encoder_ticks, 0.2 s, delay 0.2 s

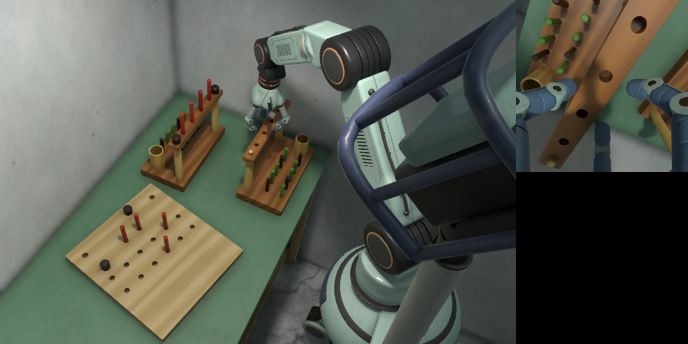R joints 36 33 93 5 52 -39, 425 -313 208, -2 2 -100, 100 0 -2, 57, tips 0 -37 146, 31 19 147, -31 18 147. Torso joints 308. Camera 98 601 1207, 21 -58 -78, -90 -42 7
2462,2420,3107,2101,2635,1599,57,0,-37,146,31,19,147,-31,18,147,308

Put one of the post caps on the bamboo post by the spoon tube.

2384,2383,3106,2094,2667,1683,57,0,-37,147,31,18,147,-31,19,146,308
